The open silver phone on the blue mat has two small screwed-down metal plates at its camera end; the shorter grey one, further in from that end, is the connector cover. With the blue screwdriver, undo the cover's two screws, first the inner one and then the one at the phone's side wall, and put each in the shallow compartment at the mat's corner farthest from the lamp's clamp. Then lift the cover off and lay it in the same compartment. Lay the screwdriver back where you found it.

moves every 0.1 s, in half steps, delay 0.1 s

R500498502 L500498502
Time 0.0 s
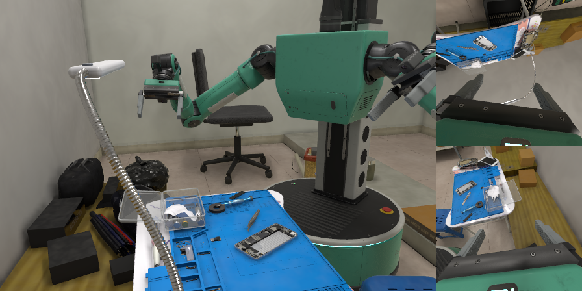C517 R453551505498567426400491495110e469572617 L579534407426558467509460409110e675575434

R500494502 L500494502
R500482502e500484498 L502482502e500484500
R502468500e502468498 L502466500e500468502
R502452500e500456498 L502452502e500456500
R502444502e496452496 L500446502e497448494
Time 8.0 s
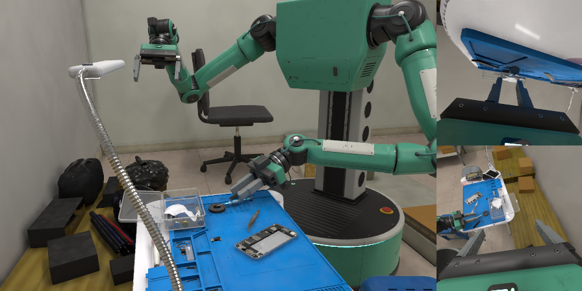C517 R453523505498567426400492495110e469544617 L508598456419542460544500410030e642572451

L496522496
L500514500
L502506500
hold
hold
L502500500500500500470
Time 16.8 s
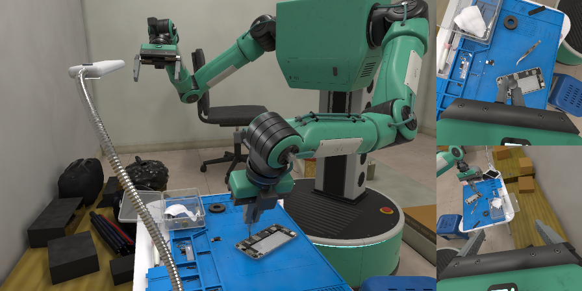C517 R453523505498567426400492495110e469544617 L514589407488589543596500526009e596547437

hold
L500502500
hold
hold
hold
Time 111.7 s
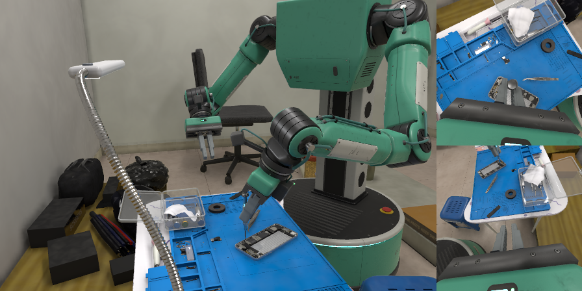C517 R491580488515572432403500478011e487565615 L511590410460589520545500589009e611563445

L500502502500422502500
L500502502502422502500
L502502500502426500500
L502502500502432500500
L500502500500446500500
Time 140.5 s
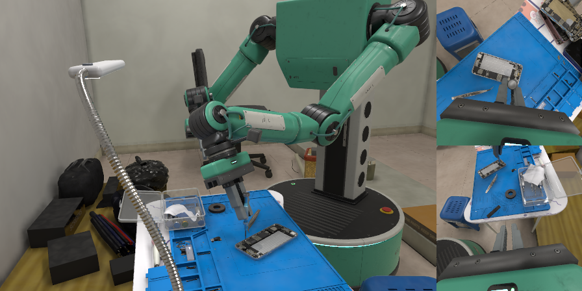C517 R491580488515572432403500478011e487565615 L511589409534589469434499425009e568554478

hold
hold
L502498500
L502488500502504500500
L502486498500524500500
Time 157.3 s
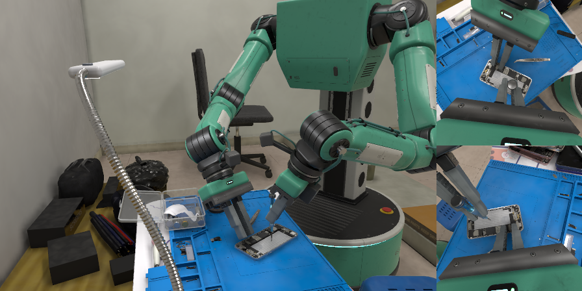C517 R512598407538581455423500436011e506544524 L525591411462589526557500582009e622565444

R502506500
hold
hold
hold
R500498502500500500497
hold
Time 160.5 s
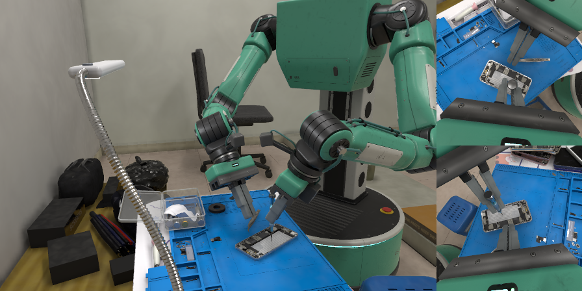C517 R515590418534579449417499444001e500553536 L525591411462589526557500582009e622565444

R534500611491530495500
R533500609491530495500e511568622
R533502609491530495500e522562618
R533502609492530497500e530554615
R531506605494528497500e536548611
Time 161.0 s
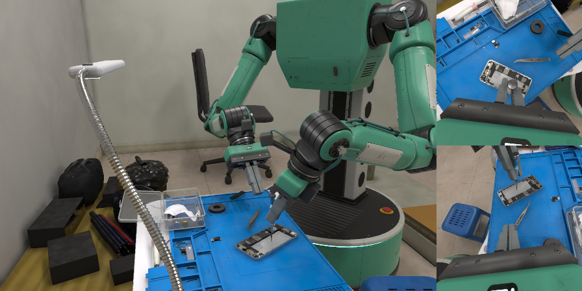C517 R523590446521574436405499468001e499572568 L525591411462589526557501582009e622565444

R528512596494524497500
R522526576496516496500
R518538554498508498500
R512540535500504500500
R508534521
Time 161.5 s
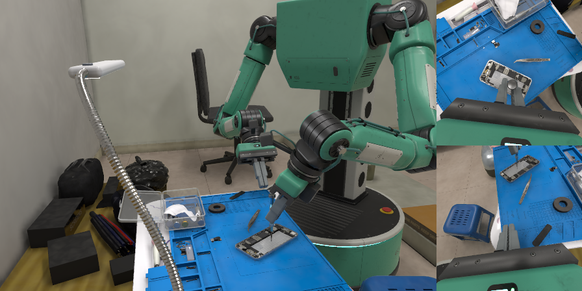C517 R529596466512571430401500483001e508581592 L525591411462589526557501582009e622565444

R503522510
R500514504
hold
hold
hold
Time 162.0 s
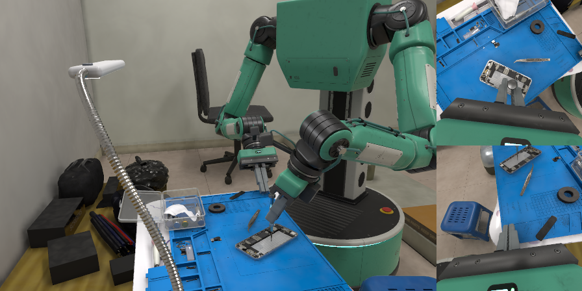C517 R530601468512571430401500484001e510582596 L525591411462589526557500582009e622565444

hold
hold
R500500498
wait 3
R500498500500500500507
hold
hold
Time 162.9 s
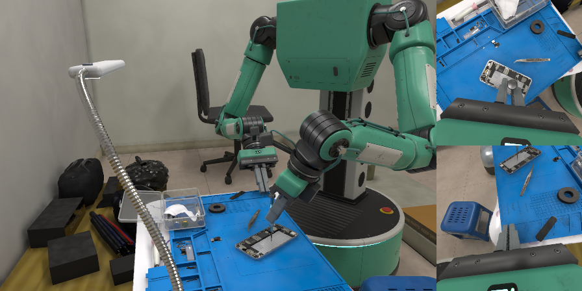C517 R530601467512571430401500484006e509582596 L525591411462589526557500582009e622565444

hold
hold
hold
hold
hold
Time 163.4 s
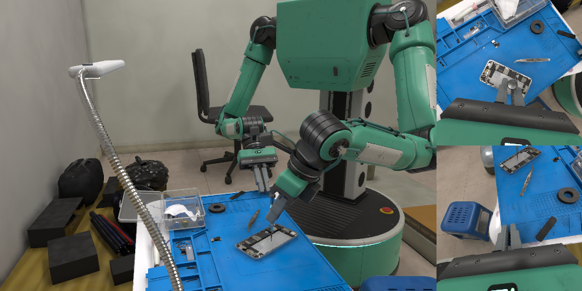C517 R530600467512571430401500484006e509582596 L525591411462589526557500582009e622565444

hold
hold
hold
hold
hold
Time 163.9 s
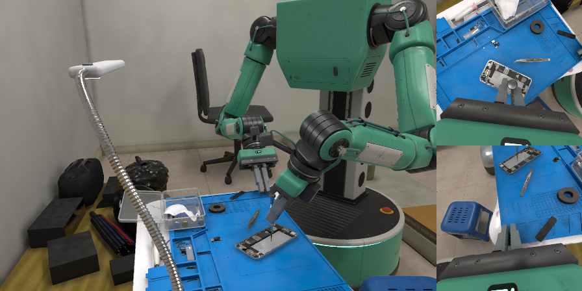C517 R530600467512571430401500484006e509582596 L525591411462589526557500582009e622565444

hold
R500498502
R500488502
R500474498
R496458482500496500500
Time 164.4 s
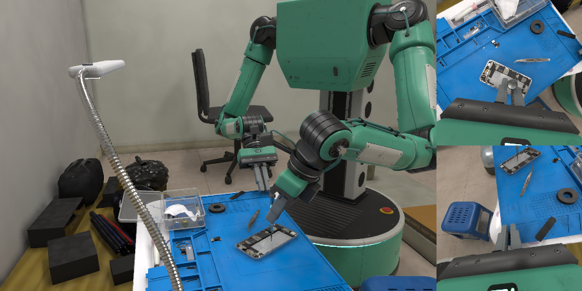C517 R530599468512571430401500484006e509581596 L525591411462589526557500582009e622565444

R490452465502492502500
R483466437504486502500
R477484416506482501500
R472494402506480501500
R474494402506480503500
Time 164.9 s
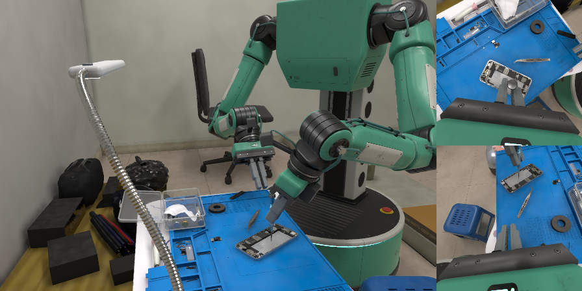C517 R526592453518573434404499473006e503577581 L525591411462589526557500582009e622565444

R474494402506478503500
R472496404506478503500
R472496404506480501500
R474496404506480501500e509442392
R474500408506480503500
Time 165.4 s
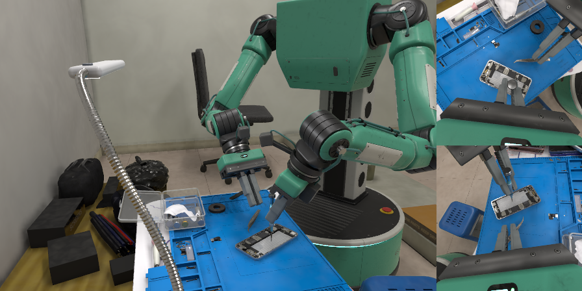C517 R519591427528578443411500455006e498564553 L525591411462589526557500582009e622565444

R475506414504482504500
R478518428504486504500
R482528444502490502500
R488530461502494502500
R491522475
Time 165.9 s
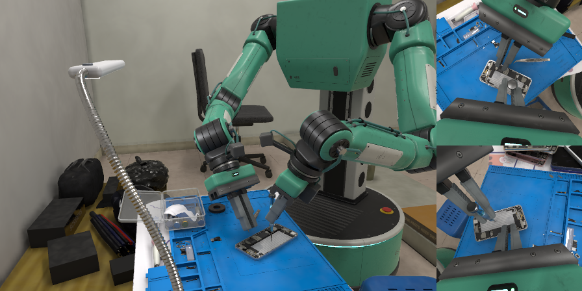C517 R513595408534580451418500443006e504549529 L525591411462589526557500582009e622565444

R497512488
hold
R500500502500500500500
hold
R500498502
R500498502500500500504
R502502500
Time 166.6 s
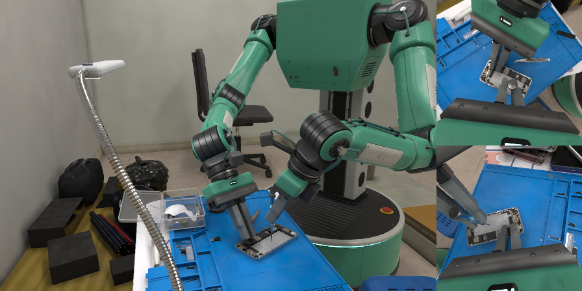C517 R513597405534581452418500443006e507545524 L525591411462589526557500582009e622565444

R502504500
R502506500
R500508500
R502506500
R500504502
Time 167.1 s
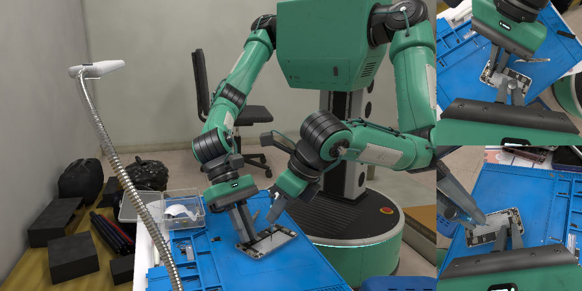C517 R513599405534581452418500443010e508544523 L525591411462589526557500582009e622565444

hold
hold
hold
hold
R500502502500500500497
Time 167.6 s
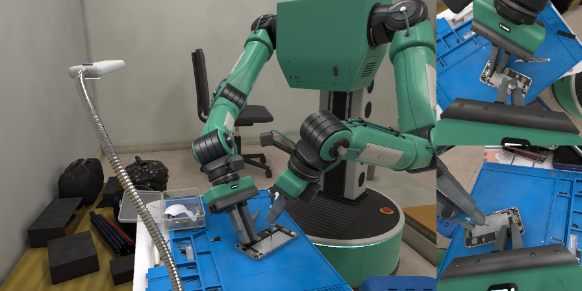C517 R513600405534581452418500443010e508545523 L525591411462589526557500582009e622565444

hold
hold
R500502502500500500497
hold
hold
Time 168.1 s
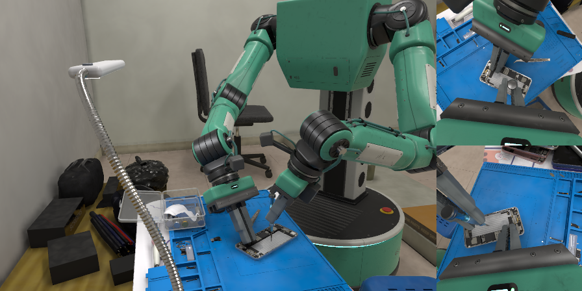C517 R513600404534581452418500443005e508545523 L525591411462589526557500582009e622565444

hold
hold
R500502502500500500509
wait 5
R500500502
R500498502
R500496502
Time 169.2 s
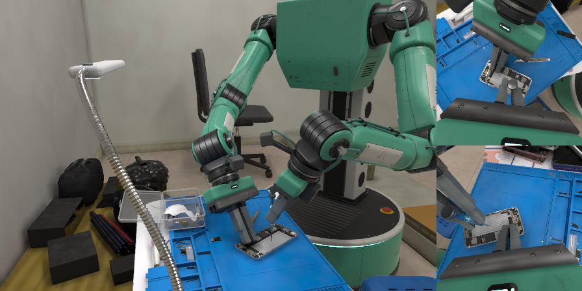C517 R513600404534581451418500443005e508545523 L525591411462589526557500582009e622565444

R500494502
R500490502
R500490502500500500497
R500488500500500500503
R500490502
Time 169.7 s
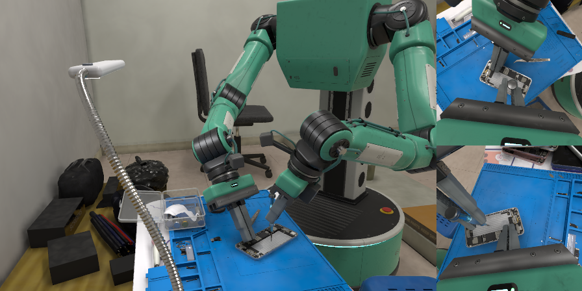C517 R513598405534581452418500443000e507545523 L525591411462589526557500582009e622565444

R500494502
hold
hold
L500498502500500500500
hold
hold
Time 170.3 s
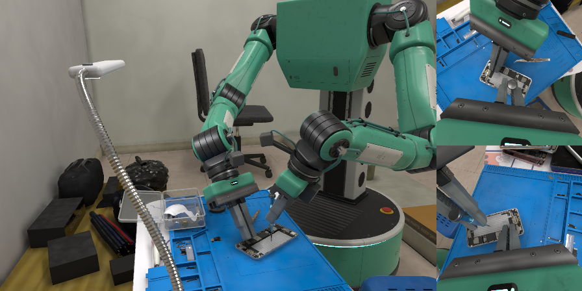C517 R513597404533581452418500443003e507544523 L525591411462589526557500582009e622565444

hold
hold
R499502506502500498506
R499504508502500496500
R499504508504500496500
R499506508504500496500
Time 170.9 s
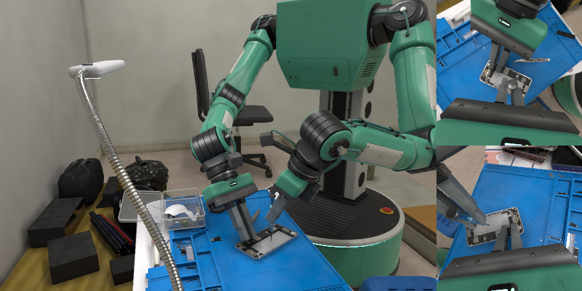C517 R513598405535581453418502443008e507544524 L525591411462589526557500582009e622565444

R501504506
R498506504500502498500
R498504502
R500504502
hold
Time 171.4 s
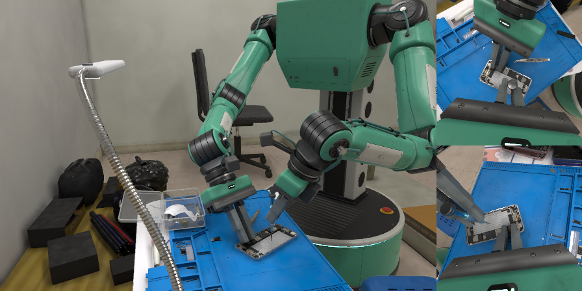C517 R513600406536581454418504443008e507544523 L525591411462589526557500582009e622565444

R500504504
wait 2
R500504504500500500497
hold
R500504502
hold
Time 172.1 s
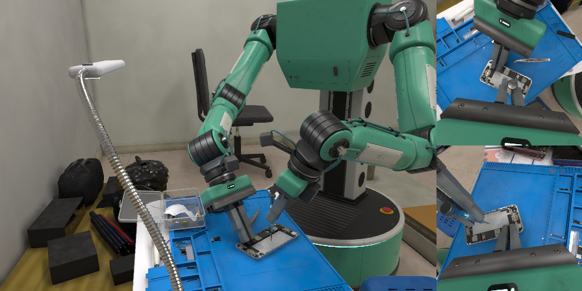C517 R512600406537580453418504443005e507544524 L525591411462589526557500582009e622565444

hold
hold
R500504504502500500509
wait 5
R500502502
R500500502
R500498502
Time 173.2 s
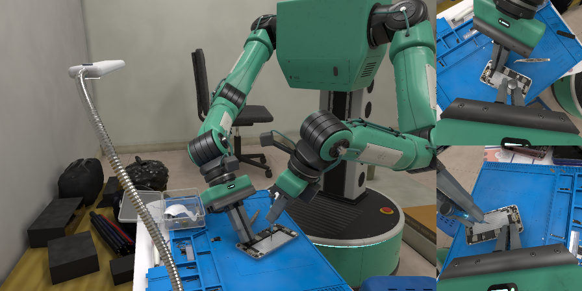C517 R512600406537581454418505443005e507544523 L525591411462589526557500582009e622565444

R500496504
R500490504
R500486502
R500488502
hold
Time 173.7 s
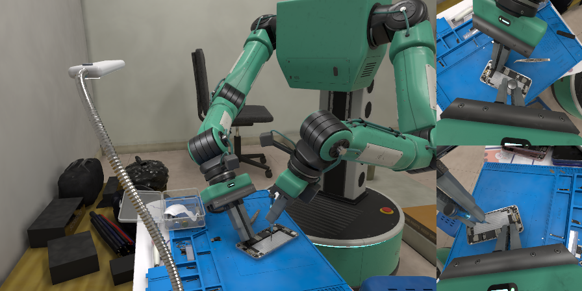C517 R512598406537581454418505443005e507544523 L525591411462589526557500582009e622565444

hold
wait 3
R500496504
hold
hold
hold
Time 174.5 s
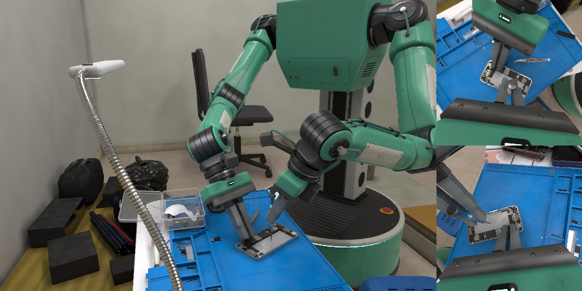C517 R512598406537581454418505443005e506544524 L525591411462589526557500582009e622565444

R501490508
R502484516500502500500
R501474532500504502500
R503468548500508502500
R509472567500512502500
R517484583500516502500e472556583
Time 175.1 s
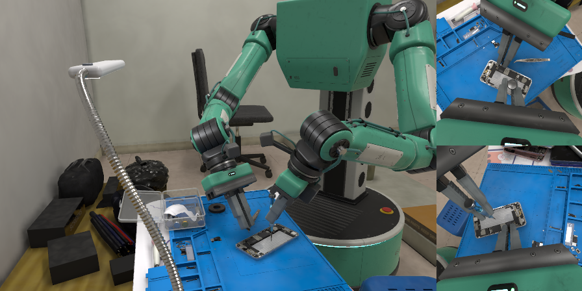C517 R513593412534581453416504446005e501549531 L525591411462589526557500582009e622565444

R521494590502518502500
R524498592502520502500
R526500594502520502500
R526500594502520502500
R524502594502520502500e502540580
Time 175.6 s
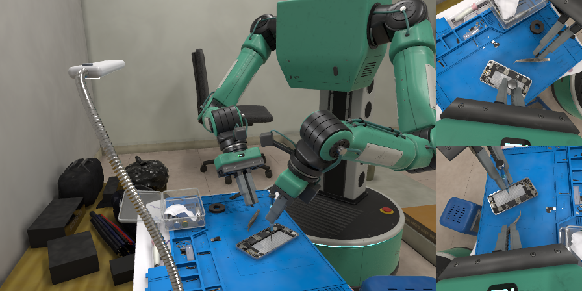C517 R518592434524582449408502461005e495562554 L525591411462589526557500582009e622565444

R524502594502520504500
R524502592502520504500
R523504588502520502500
R520512576502516502500
R517520563502510502500
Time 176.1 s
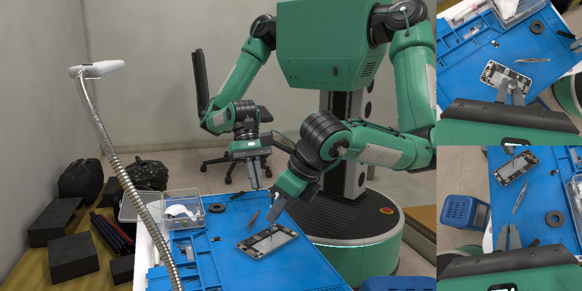C517 R524592458513583446402501478005e496571575 L525591411462589526557500582009e622565444

R511528547500506502500
R508532533500502500500
R504528522
R503520510
R503514506
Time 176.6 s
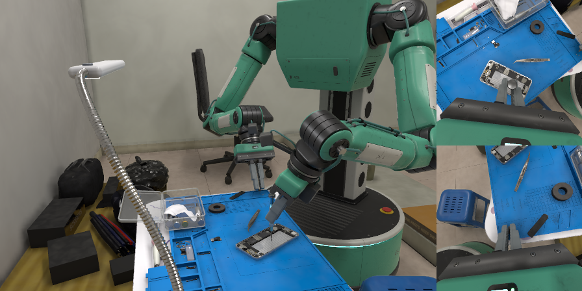C517 R526599469509584446401500483005e498575587 L525591411462589526557500582009e622565444

R500508502
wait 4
R500500500
hold
hold
R500500500500500500510
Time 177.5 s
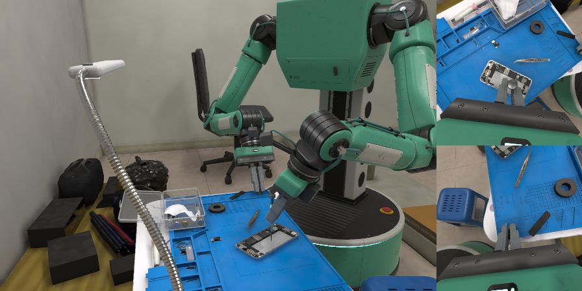C517 R526601470509584446401500483005e498575588 L525591411462589526557500582009e622565444

R500500500500500500504
R498500500500500500497
hold
hold
R500500500500500502497
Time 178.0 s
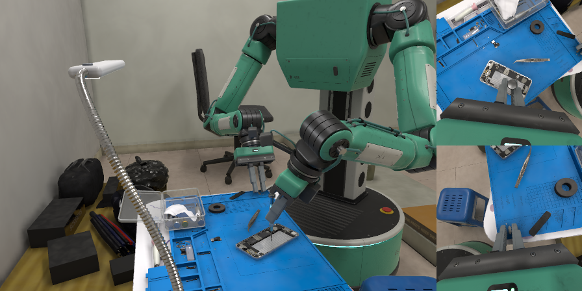C517 R527601470510584446401501483012e498575588 L525591411462589526557500582009e622565444

hold
hold
R500486500 L500484500
R498468500 L500466502
R487448507496500498500 L501446506496504502500
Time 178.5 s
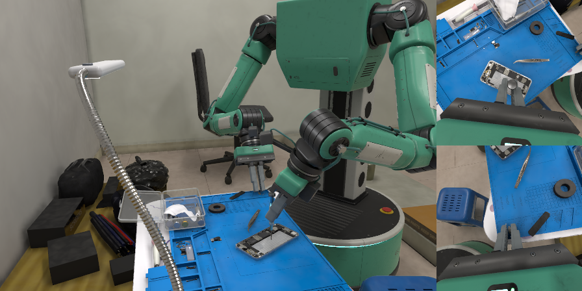C517 R526600470509584447401500483008e498575587 L525590411462589526557500582009e622565444

R472440517494500499500 L499434514488510505500
R441446530490498499500 L495434531475522513500
R418458543488496497500e457472569 L491440547464534520500
R405466550485496495500 L488456558456542525500
R405468550486494497500 L488468560450546525500
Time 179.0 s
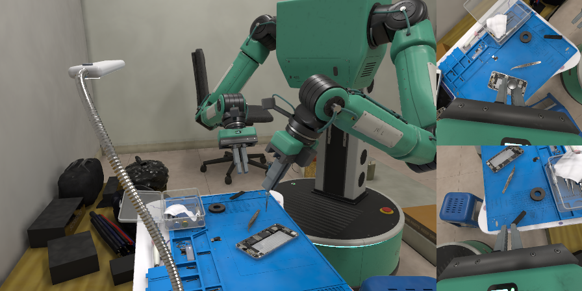C517 R513587477511580441402500481008e490570595 L523575418456589516570522568009e624564442

R407470550486494497500 L488482558448548525500
R414472545486496497500 L488492558446548524500
R435480535490498497500 L488504556444544520500e537514512
R460486522494498499500 L487512554444542518500e535512512
R481494510 L485516550441542514500e533508509
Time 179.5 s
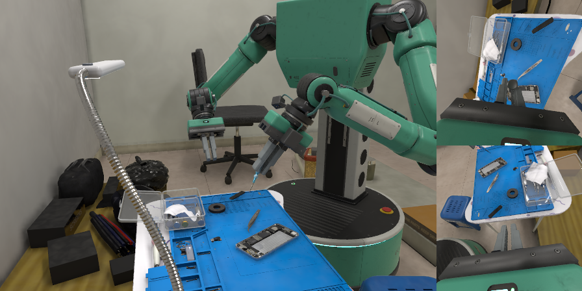C517 R492581487516572433403501478008e481559615 L520572432442581496580558515009e634567443

L485516546439542512500e529504505
L483518546437540511500
L482520544437536509500
L480524540436534507500
L480528538434534505500
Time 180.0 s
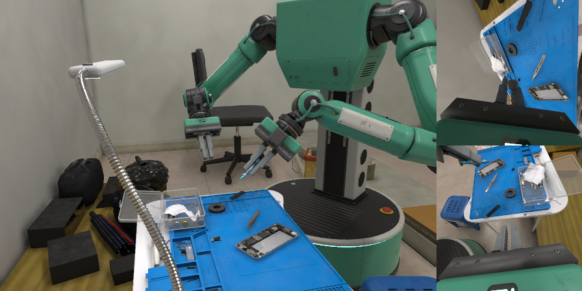C517 R490581488516572432403500477008e480558617 L515578444430567477569556454009e641568445

L480534536434532503500
L479538534434528501500
L477544531434526501500
L479548526438522500500
L484550520456516499500
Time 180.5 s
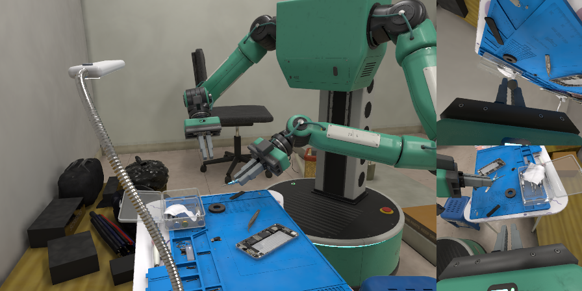C517 R490581488516572432403500477008e480558617 L509588453421548463550516415009e642570447

L491550513474510499500
L496544504488504499500
L500534502
L500516500
hold
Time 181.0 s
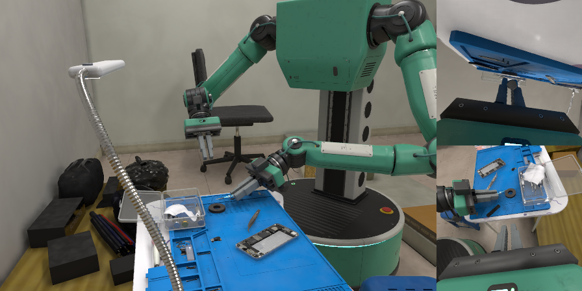C517 R490581488516572432403500477008e480558617 L507599455418542460544500410009e641573452

hold
L502498500
hold
hold
R502498502
L502498500
hold
R502498500
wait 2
L500504500e501504508
L500510502500500498500e499506508
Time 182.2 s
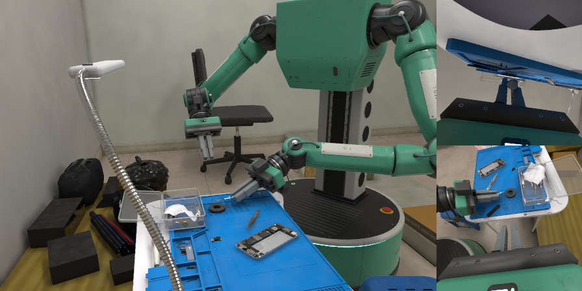C517 R490581488516572432403500477008e480558617 L507600455419542460544501410009e642573452

L500514502502500498500
L500512502502500498500
L500510500
L502506500
L502504500
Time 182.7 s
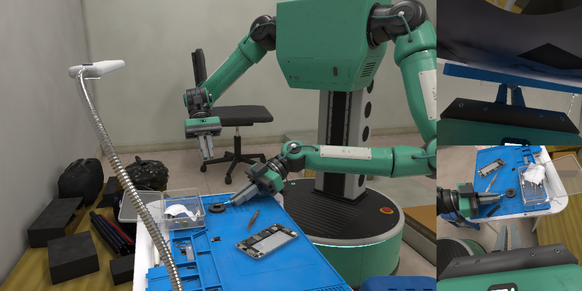C517 R490581488516572432403500477008e480558617 L507603455419543460544501410009e641574453

hold
hold
L502502500500500498510
L502500500500500498508
hold
hold
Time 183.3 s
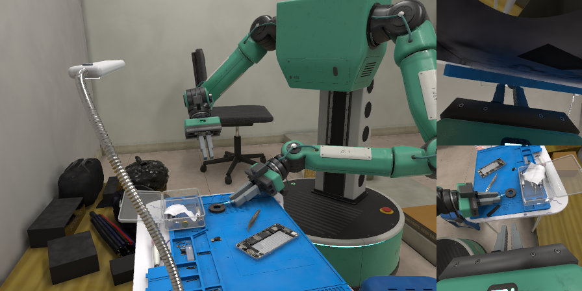C517 R490581488516572432403500477008e480558617 L507603455419543460544501410017e641574453

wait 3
L502490500
L504478500
L506462497
L510452495502500498500
L519440492505500489500
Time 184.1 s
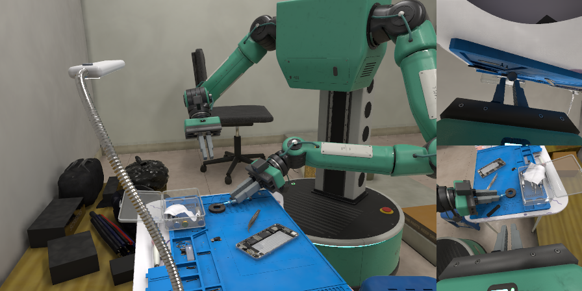C517 R490581488516572432403500477008e480558617 L508599455419544460544501410017e641573452

L531434491510500481500
L541434492512500477500
L544440493512500477500
L534454494508500481500
L522470496507500487500
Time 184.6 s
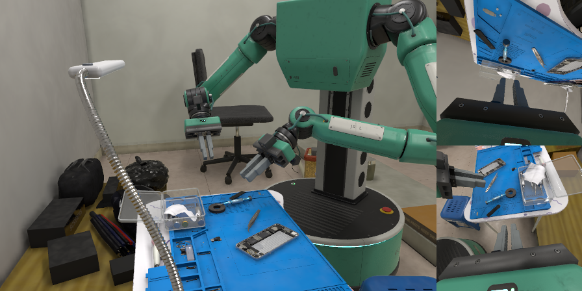C517 R490581488516572432403500477008e480558617 L516583453427558464544501410017e642564440

L510486499
hold
hold
hold
hold
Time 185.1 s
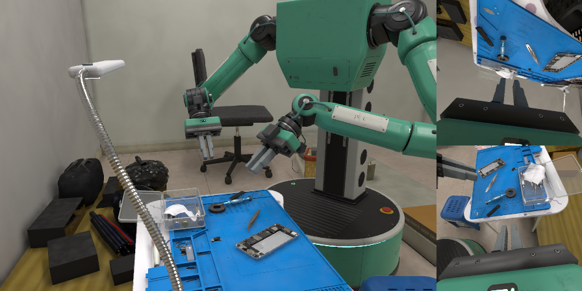C517 R490581488516572432403500477008e480558617 L518580452431564466544501410017e641561437

hold
hold
hold
hold
hold
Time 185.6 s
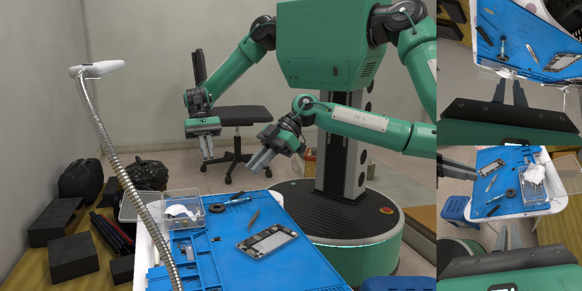C517 R490581488516572432403500477008e480558617 L518580452431564466544501410017e641561437

done
